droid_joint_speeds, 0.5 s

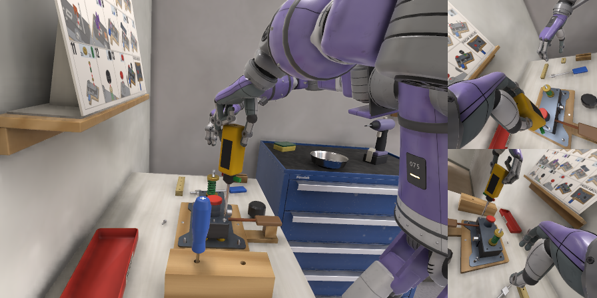R joints 96 96 -84 112 121 -38 -47, 429 -343 194, 15 15 -98, 71 67 21, 60, tips 15 10 124, 24 84 126, 6 84 125, -10 40 66. L joints 120 26 -88 115 73 -63 46, 437 -76 272, -2 -1 -100, -66 75 0, 35, tips 15 -21 124, 23 -72 125, 5 -72 125, -10 -43 56. Torso joints 453. Base. Camera 552 501 403, -16 -95 -26, -99 14 9

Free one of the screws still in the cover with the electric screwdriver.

[0.00, 0.00, 0.00, 0.00, 0.00, 0.00, 0.00, 0.38, 0.000, 0.000, 0.000, 0.000, 0.000, 0.000, 0.000, 0.000, 0.000, 0.000, 0.000, 0.000, -0.01, -0.01, 0.00, -0.04, 0.04, 0.00, -0.02, 0.78, 0.000, 0.000, 0.000, 0.000, 0.000, 0.000, 0.000, 0.000, 0.000, 0.000, 0.000, 0.000, 0.000, 0.000, 0.000, 0.000]
